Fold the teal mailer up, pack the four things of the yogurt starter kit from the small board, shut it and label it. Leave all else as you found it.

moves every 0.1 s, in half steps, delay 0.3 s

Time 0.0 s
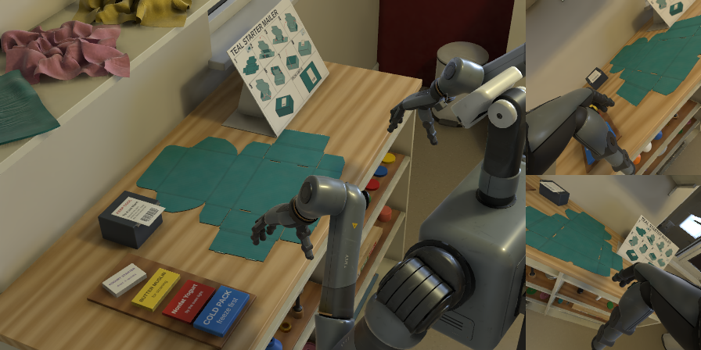C537 R584768650500600500423500563096t517487622i529606624m506607625r482607621e657670585 L500773555500600501578500437096t517513622i529394623m506393625r482393621e522791479

hold
R500494500 L500494500
R500480500e501482498 L500480500e499482502
R500464500e500464500 L500464500e500464500
R500454500e500456500 L501454498e499456502
R501454498e499456497 L501454498e499458504
R500460500e500460500 L500460500e500460500
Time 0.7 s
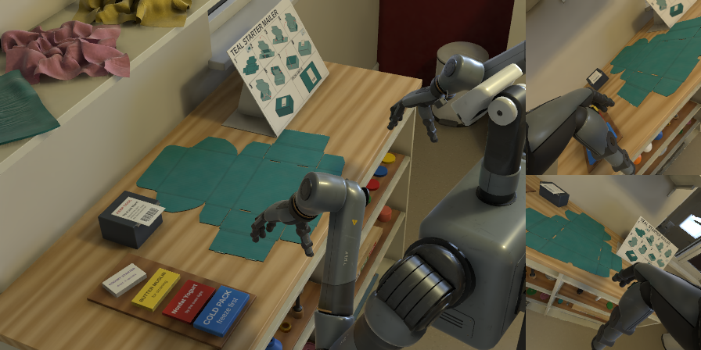C537 R584764650500600500423500563096t517487622i529606624m506607625r482607621e656666585 L500769556500600501578500437096t517513622i529394623m506393625r482393621e522787479

R500474500e502468507 L500474500e503466490
hold
hold
hold
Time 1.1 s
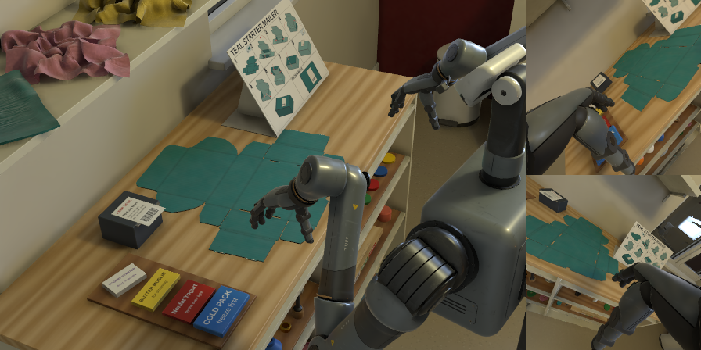C537 R584755650500600500423500563096t517487622i529606624m506607625r482607621e656657585 L500760555500600501578500437096t517513622i529394623m506393625r482393621e522779479

hold
hold
L500500500 B500500499
B500500494
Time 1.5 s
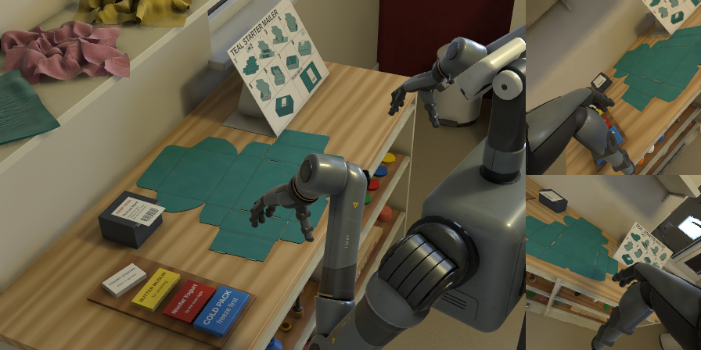C537 R584756650500600500423500563096t517487622i529606623m506607625r482607621e657657585 L500760555500600501578500437096t517513622i529394623m506393625r482393621e522778479

B501500486
B502500476
R502500501 B502500467
R504500501 L501500503 B502500460
B503500454
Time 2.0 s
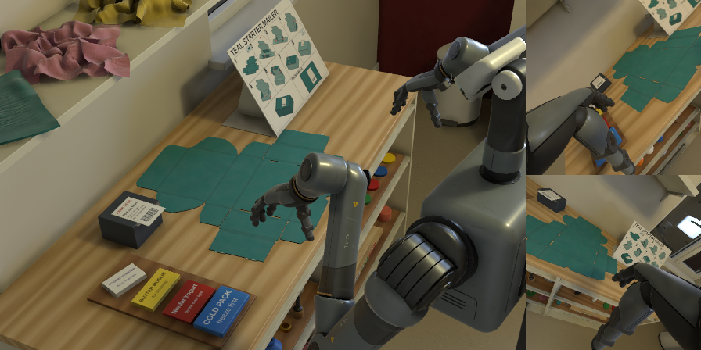C537 R589755651500600500425500566096t517487622i529606623m506607625r482607621e659657584 L502760559500600501575500434096t517513622i529394623m506393625r482393621e521778482

L502498501 B504500447
R500500500 B504500441
B504500436
L502500501 B505500431
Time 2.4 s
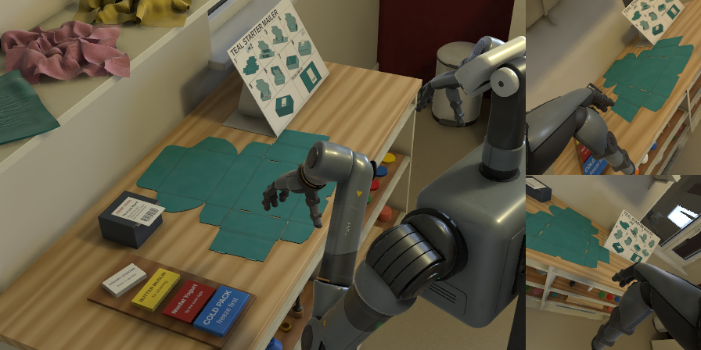C537 R607755652500600500433500574096t517487622i529606623m506607625r482607621e670657576 L509760572500600501567500426096t517513622i529394623m506393625r482393621e519778494

R503500499 B505500426
B505500422
B505500419
B506500418
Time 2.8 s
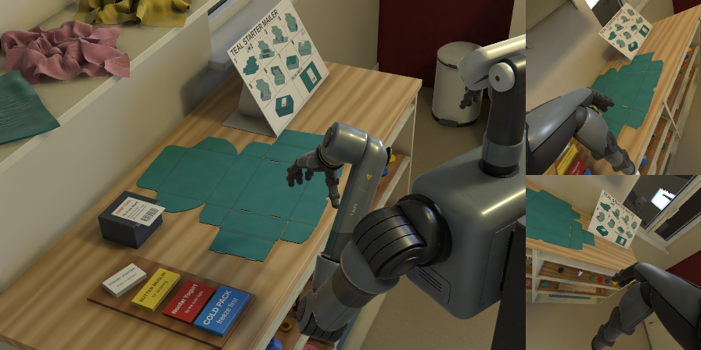C537 R636756650500600500449500586096t517487622i529606623m506607625r482607621e683657562 L524760590501600501551500414096t517513622i529394623m506393625r482393621e518778513

B506500417
B506500417
B505500418
B505500420
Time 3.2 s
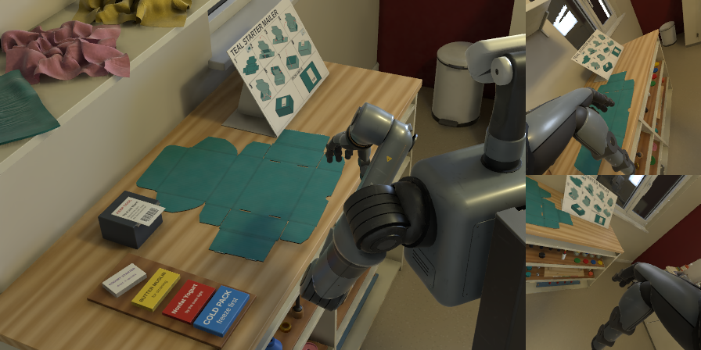C537 R670756639500600500472500596096t517487622i529606623m506607625r482607621e694657542 L547760608501600500529500404096t517513622i529394623m506393625r482393621e523778536

R501498498 B505500423
B505500426
B505500430
B505500435
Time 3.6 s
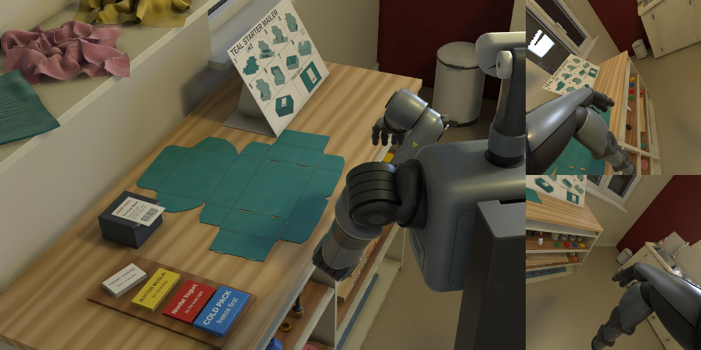C537 R704756617500600500499500600096t517487622i529606623m506607625r482607621e700657520 L577760621501600500502500400096t517513622i529394623m506393625r482393621e532778555

B504500441
R497500501 B503500448
B503500455
B503500463
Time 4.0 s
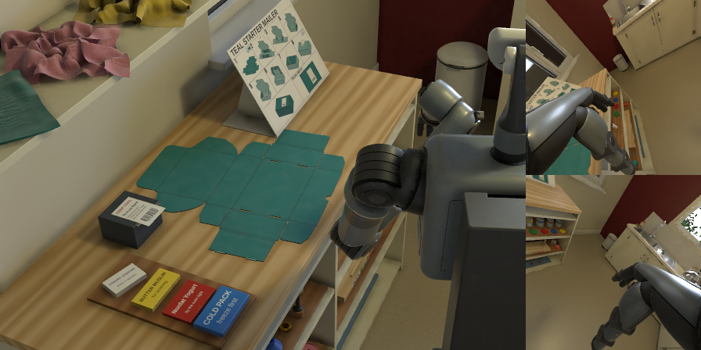C537 R724756596500600500519500598096t517487622i529606623m506607625r482607621e701657502 L601760625501600500482500402096t517513622i529394623m506393625r482393621e543778570

L497500501 B503500470
L497500501 B502500479
B501500487
R497498501 L496500499
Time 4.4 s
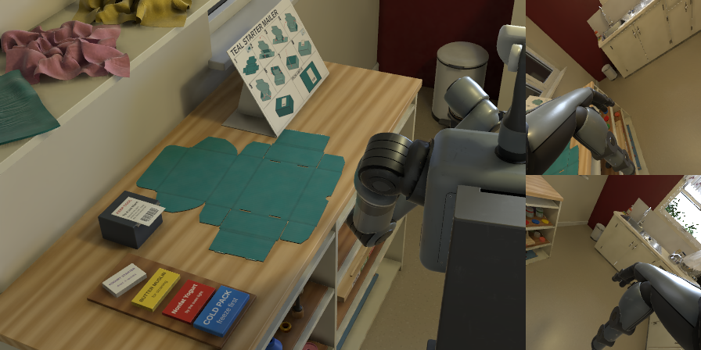C537 R733756583500600500530500596096t517487622i529606623m506607625r482607621e700657491 L614760625501600500471500404096t517513622i529394623m506393625r482393621e551778577

R497498501 B505500501
B515500506
B525500509
B535500512
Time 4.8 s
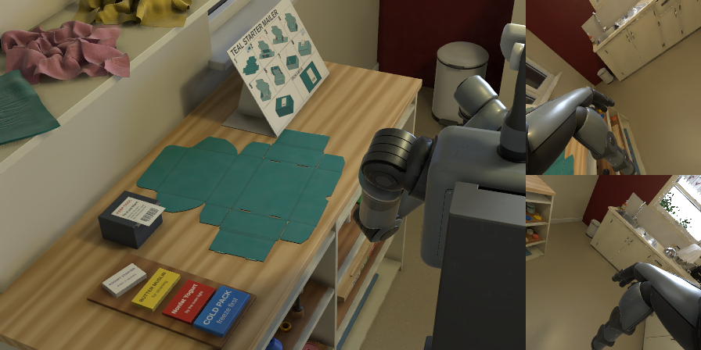C537 R735755579500600500533500594096t517487622i529606623m506607625r482607621e700657490 L618760625501600500468500405096t517513622i529394623m506393625r482393621e553778579

B543500514
B551501517
L499500502 B557501520
B562501520
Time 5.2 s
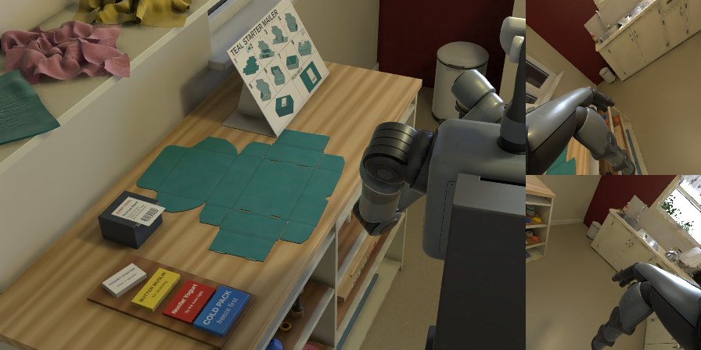C537 R737755598500600500529500596096t517487622i529606623m506607625r482607621e705657507 L618760640501600500471500404096t517513622i529394623m506393625r482393621e555778591

R498500506 B565501521
B567501523
B567501523
B564501522
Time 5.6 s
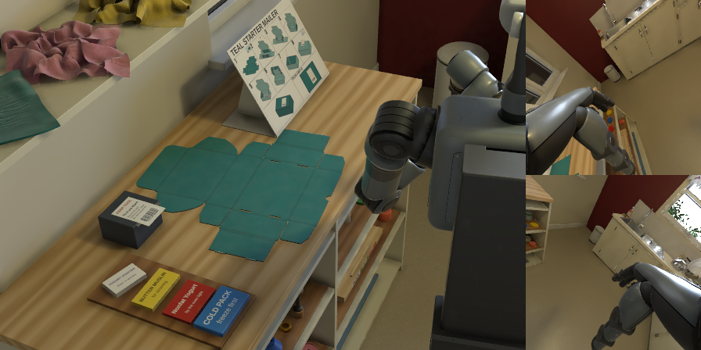C537 R739755628500600500524500597096t517487622i529606623m506607625r482607621e712657539 L617760663501600500477500403096t517513622i529394623m506393625r482393621e558778614

B561501522
B556501519
R499500496 B549501516
B541501514
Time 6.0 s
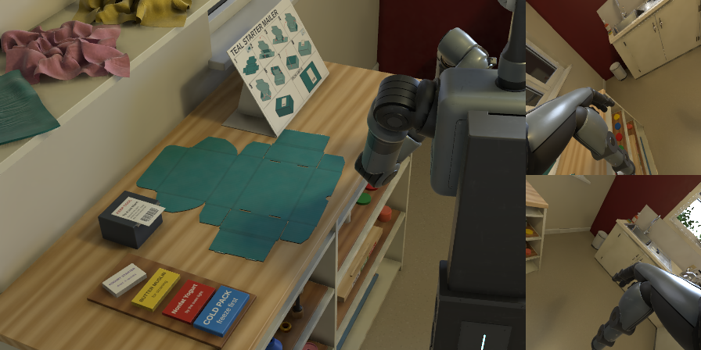C537 R739756670500600500517500599096t517487622i529606623m506607625r482607621e718657575 L615760695501600500484500401096t517513622i529394623m506393625r482393621e559778638

R500498494 B533501511
B523500506
B512500502
B504500502
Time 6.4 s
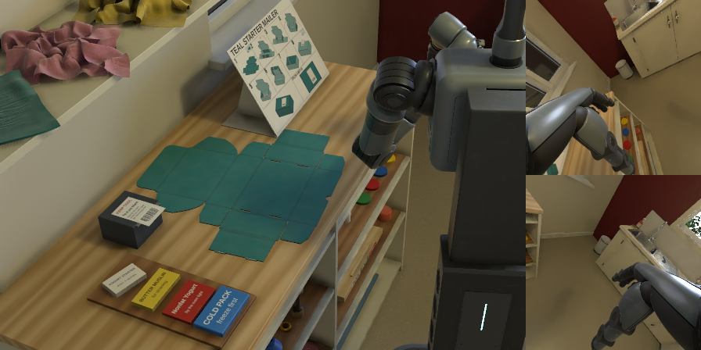C537 R737756692500600500512500599096t517487622i529606623m506607625r482607621e721657598 L612761713501600500489500401096t517513622i529394623m506393625r482393621e559778654

B499500508
B498500516
B497500526
R496500505 B497500534
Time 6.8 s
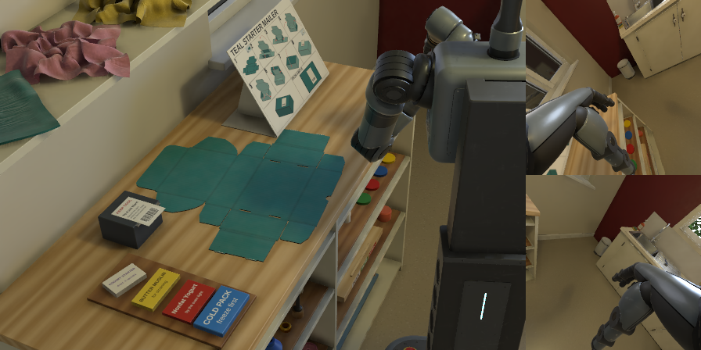C537 R737756697500600500511500599096t517487622i529606623m506607625r482607621e721657602 L612760717501600500489500401096t517513622i529394623m506393625r482393621e559778656

R496500505 L497502503e492498504 B496500541
Le491498503 B495500548
B494500554
R499498497 L499498497 B494500559
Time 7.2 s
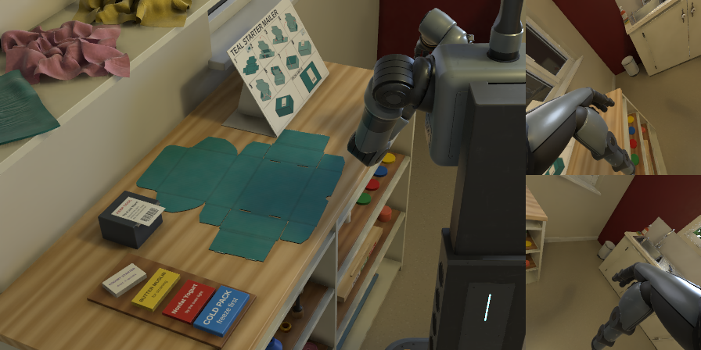C537 R728756705500600500503500600096t517487622i529606623m506607625r482607621e721657610 L602760714501600500497500400096t517513622i529394623m506393625r482393621e553778649

B493500565
B493500571
L498500499 B492500575
B492500578
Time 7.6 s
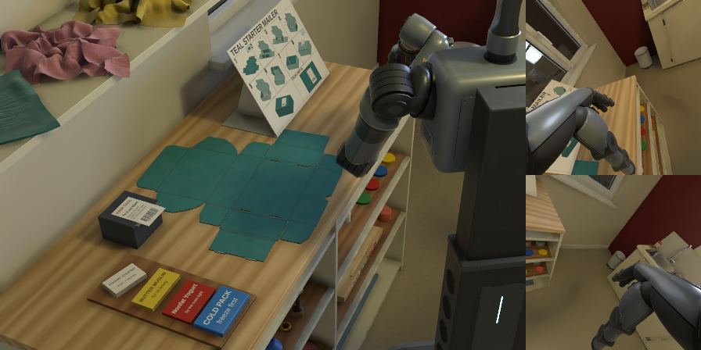C537 R709755719500600500487500599096t517487622i529606623m506607625r482607621e717657625 L583760707501600500514500401096t517513622i529394623m506393625r482393621e545778634

R498498499 B492500581
B491499584
B491499584
Le494498500 B491499583
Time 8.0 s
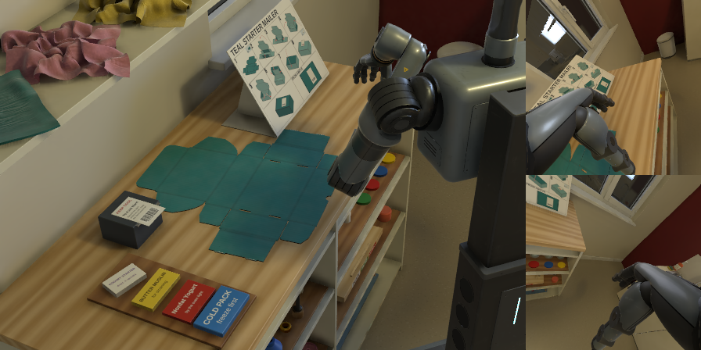C537 R679756733500600500465500593096t517487622i529606623m506607625r482607621e708657644 L559760693501600500536500407096t517513622i529394623m506393625r482393621e539778612

B492499582
B492499581
B492499578
B492500574
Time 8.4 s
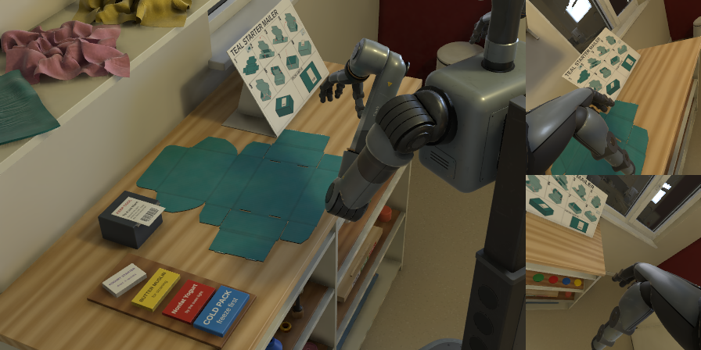C537 R639756740500600500440500580096t517487622i529606623m506607625r482607621e695657661 L536760668501600501561500421096t517513622i529394623m506393625r482393621e537778588

R503500499 B492500569
B493500564
B494500559
B495500552
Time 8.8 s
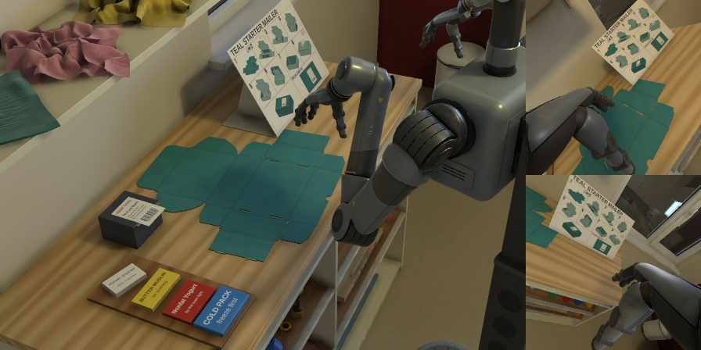C537 R607756738500600500423500564096t517487622i529606623m506607625r482607621e679657672 L523760644500600501577500436096t517513622i529394623m506393625r482393621e542778566

L499500502 B495500544
R502500501 B496500537
B497500530
Le506502506 B498500522
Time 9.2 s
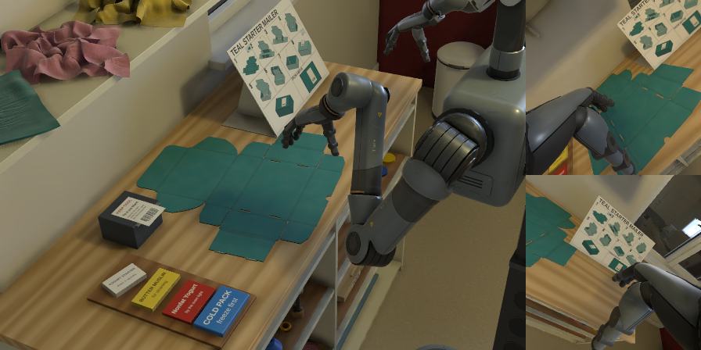C537 R587756732500600500415500552096t517487622i529606623m506607625r482607621e667657679 L517760627500600501586500448096t517513622i529394623m506393625r482393621e549778551

B498500513
R503500503 L501500503
hold
R502500501
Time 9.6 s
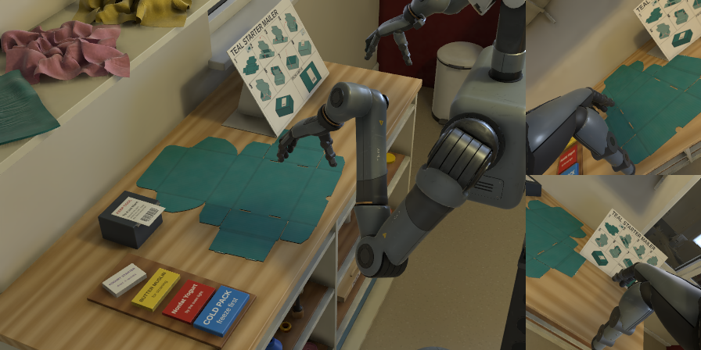C537 R576755728500600500411500545096t517487622i529606623m506607625r482607621e661657681 L515760617500600501590500456096t517513622i529394623m506393625r482393621e553778546

hold
hold
hold
hold
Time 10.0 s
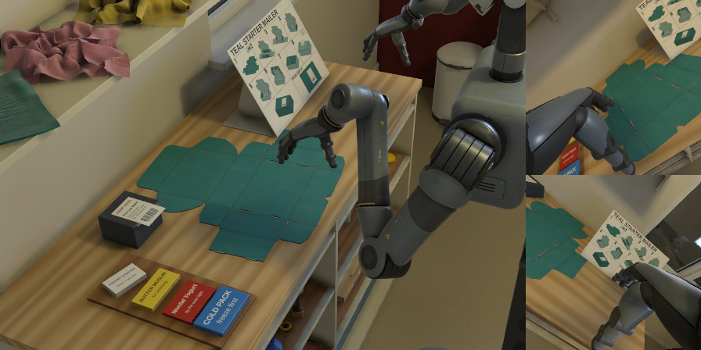C537 R576756728500600500410500545096t517487622i529606623m506607625r482607621e661657681 L516760617500600501590500456096t517513622i529394623m506393625r482393621e553778546

R496500499499498502500
R488502498501496503500
R478504497503494505500
R468506496503490509500
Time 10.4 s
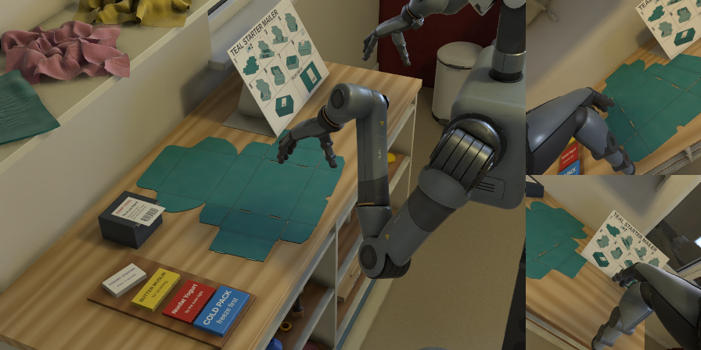C537 R576756728500600500410500544096t517487622i529606623m506607625r482607621e662657681 L516760617500600501590500456096t517513622i529394623m506393625r482393621e553778546

R460506493505488512500
R452506493505488512500e500528534 Le490496491
R446506491506486514500e498534539
R440508489507486517500e502548545 L499500497
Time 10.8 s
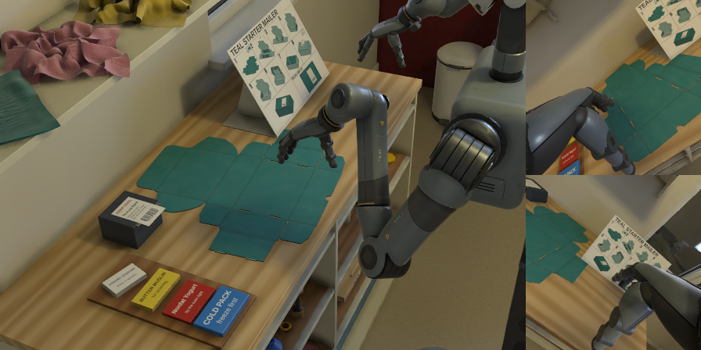C537 R569757727493600502408493538096t517487622i529606623m506607625r482607621e663662687 L516760617500600501590500456096t517513622i529394623m506393625r482393621e553778546

R437506488509486518500
R434506489509486518500
R432504489508488520500e501574551
R435506487508492520500e501586549 L499500502e510504509
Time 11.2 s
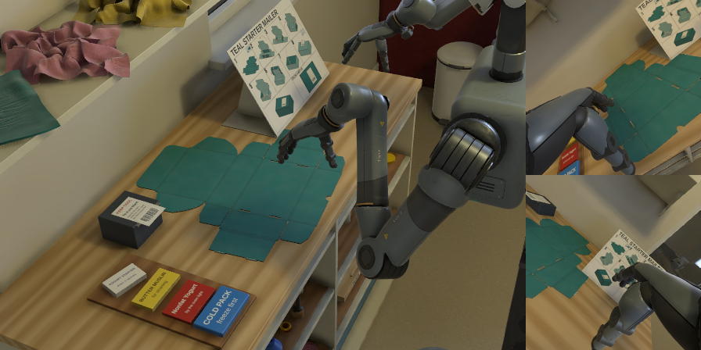C537 R558758725483598505406483529096t517487622i529606623m506607625r482607621e662671696 L516760617500600501590500456096t517513622i529394623m506393625r482393621e552778545

R435506486509494518500
R434508483508494515500
R436510484507494511500
R441510481508496509500e476602528
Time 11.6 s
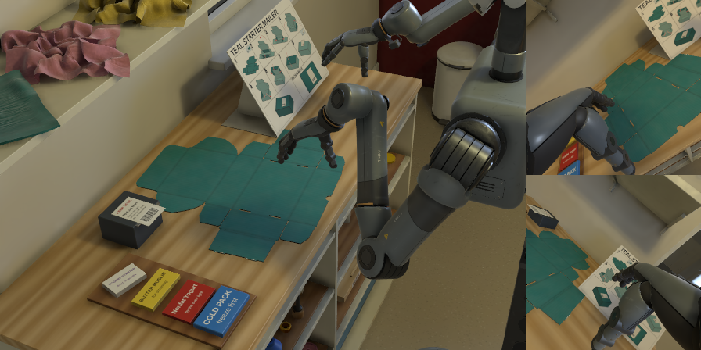C537 R541760722468594510407467519096t517487622i529606623m506607625r482607621e661688706 L516760617500600501590500456096t517513622i529394623m506393625r482393621e553778546

R446514478504496506500e477610520 Le499500497
R453520476503496503500e474614510
R459522472504494499500e472612502
R466522470505490497500e469608492
